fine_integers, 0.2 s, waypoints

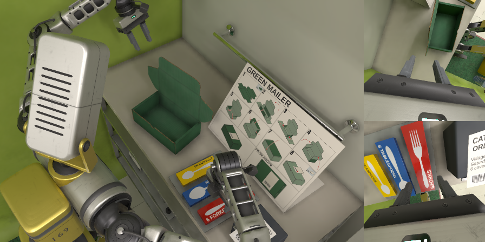R 348 -246 83, 1 0 -100, -19 -98 0, 64. L 498 309 279, 15 -33 -93, -99 -7 -14, 46. Base. Camera -44 -507 1036, 42 47 -78, 74 -67 0
34815,-24558,8267,-31256,3063,-88,6434,49771,30908,27928,21413,-20427,5207,4613,0,0,0

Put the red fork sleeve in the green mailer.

37145,-25104,5436,-31238,3135,-102,6434,49804,30909,27880,21453,-20388,5200,4613,-1,0,-2
